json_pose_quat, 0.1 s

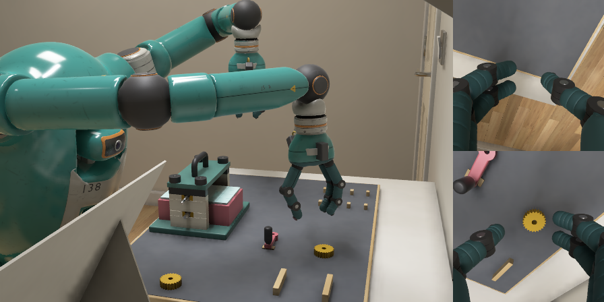R 623 10 896, 6 -4 -100, 65 76 0, 49, tips 0 -33 145, 12 32 147, -12 33 147. L 364 306 1008, 0 0 -100, -91 -42 0, 25, tips 0 22 146, 12 -20 147, -12 -21 147. Base. Camera 898 -932 1285, -42 87 -27, 90 43 -2
{"right": {"position": [0.623, 0.010, 0.896], "rotation": [0.035, 0.344, 0.938, -0.011], "gripper": 0.049, "thumb": [0.000, -0.033, 0.145], "index": [0.012, 0.032, 0.147], "middle": [-0.012, 0.033, 0.147]}, "left": {"position": [0.364, 0.306, 1.008], "rotation": [0.002, -0.842, 0.540, 0.000], "gripper": 0.025, "thumb": [0.000, 0.022, 0.146], "index": [0.012, -0.020, 0.147], "middle": [-0.012, -0.021, 0.147]}, "base": [0.000, 0.000, 0.000]}

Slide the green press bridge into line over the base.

{"right": {"position": [0.641, 0.000, 0.887], "rotation": [0.041, 0.311, 0.949, -0.012]}}
